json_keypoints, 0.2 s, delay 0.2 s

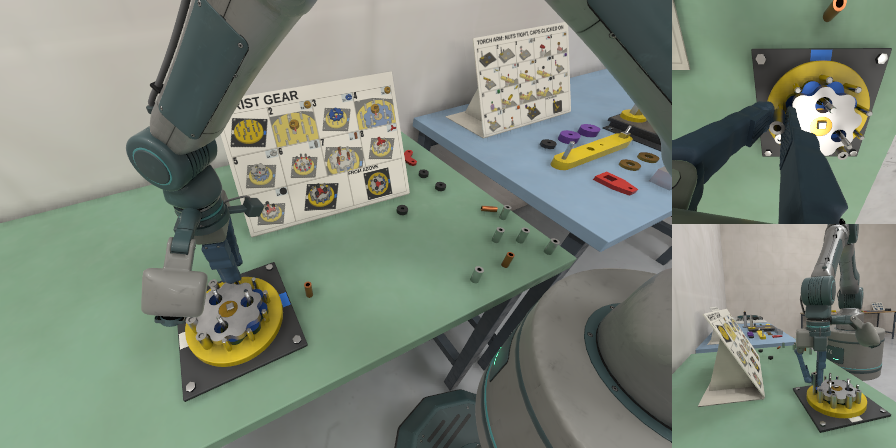R 558 309 69, 0 0 -100, -84 54 0, 14. Camera 175 368 499, 57 -45 -69, -65 -76 -4
{"arm": {"points": [558.2, 309.3, 189.0, 572.7, 299.8, 69.0, 543.9, 318.3, 68.9]}}

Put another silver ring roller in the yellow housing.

{"arm": {"points": [557.9, 309.8, 184.5, 570.2, 301.8, 64.6, 545.9, 317.4, 64.5]}}
